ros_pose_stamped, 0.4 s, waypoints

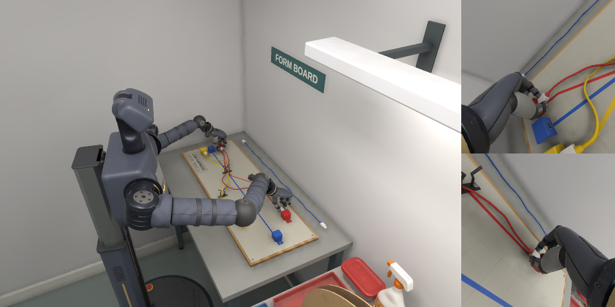R 630 50 30, 9 -20 -98, 92 39 0, 3, tips 19 34 124, 16 59 125, 7 45 63, -10 43 56, -22 42 51. L 437 623 30, 4 5 -100, -99 -10 -4, 2, tips 23 -35 123, 16 -59 126, 7 -45 63, -11 -43 56, -22 -42 51. Base. Camera 229 -1064 1148, 13 81 -57, 98 -18 -4
right_pose: {position: {x: 0.6300, y: 0.0498, z: 0.0299}, orientation: {x: 0.548, y: 0.830, z: -0.058, w: 0.090}}
right_gripper: {position: 0.0032}
right_thumb: {thumb_x: 0.0192, thumb_y: 0.0337, thumb_z: 0.1239}
right_index: {index_x: 0.0157, index_y: 0.0588, index_z: 0.1251}
right_middle: {middle_x: 0.0070, middle_y: 0.0448, middle_z: 0.0631}
right_ring: {ring_x: -0.0099, ring_y: 0.0434, ring_z: 0.0557}
right_little: {little_x: -0.0216, little_y: 0.0417, little_z: 0.0511}
left_pose: {position: {x: 0.4367, y: 0.6232, z: 0.0298}, orientation: {x: -0.743, y: 0.669, z: 0.005, w: 0.033}}
left_gripper: {position: 0.0020}
left_thumb: {thumb_x: 0.0231, thumb_y: -0.0349, thumb_z: 0.1234}
left_index: {index_x: 0.0161, index_y: -0.0592, index_z: 0.1256}
left_middle: {middle_x: 0.0066, middle_y: -0.0447, middle_z: 0.0629}
left_ring: {ring_x: -0.0105, ring_y: -0.0432, ring_z: 0.0557}
left_little: {little_x: -0.0221, little_y: -0.0418, little_z: 0.0508}
base: {forward: 0.0000, left: 0.0000, turn_left: 0.000}

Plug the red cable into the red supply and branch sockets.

right_pose: {position: {x: 0.6343, y: 0.0375, z: 0.0254}, orientation: {x: 0.570, y: 0.810, z: -0.079, w: 0.111}}
right_gripper: {position: 0.0000}
right_thumb: {thumb_x: 0.0160, thumb_y: 0.0611, thumb_z: 0.1118}
right_index: {index_x: 0.0217, index_y: 0.0293, index_z: 0.1106}
right_middle: {middle_x: 0.0069, middle_y: 0.0448, middle_z: 0.0632}
right_ring: {ring_x: -0.0100, ring_y: 0.0435, ring_z: 0.0554}
right_little: {little_x: -0.0211, little_y: 0.0417, little_z: 0.0514}
left_pose: {position: {x: 0.4326, y: 0.6319, z: 0.0261}, orientation: {x: -0.758, y: 0.650, z: 0.029, w: 0.049}}
left_gripper: {position: 0.0000}
left_thumb: {thumb_x: 0.0152, thumb_y: -0.0614, thumb_z: 0.1119}
left_index: {index_x: 0.0220, index_y: -0.0277, index_z: 0.1096}
left_middle: {middle_x: 0.0065, middle_y: -0.0443, middle_z: 0.0632}
left_ring: {ring_x: -0.0108, ring_y: -0.0436, ring_z: 0.0555}
left_little: {little_x: -0.0216, little_y: -0.0417, little_z: 0.0508}
base: {forward: -0.0001, left: 0.0000, turn_left: 0.000}
